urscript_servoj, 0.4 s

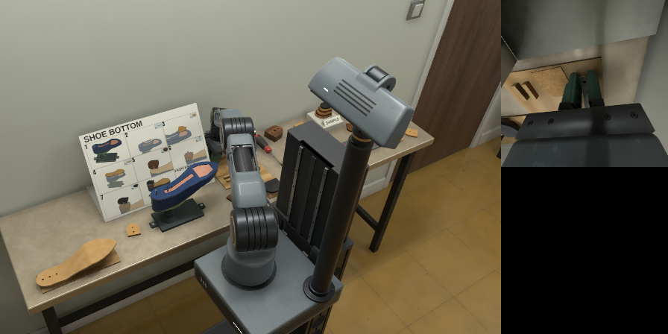R joints 116 69 56 8 59 -117, -175 -545 26, 13 -1 -99, -6 -100 0, 14. Torso joints 529. Base. Camera 639 658 1293, -48 -57 -67, -81 59 7
servoj([2.0173, 1.2004, 0.9724, 0.1480, 1.0233, -2.0389])
rq_move(218)
set_torso([0.529])
set_base([0.000, 0.000, 0.0000])

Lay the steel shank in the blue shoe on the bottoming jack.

servoj([2.0251, 1.0932, 1.0431, 0.1447, 1.0602, -2.0405])
rq_move(255)
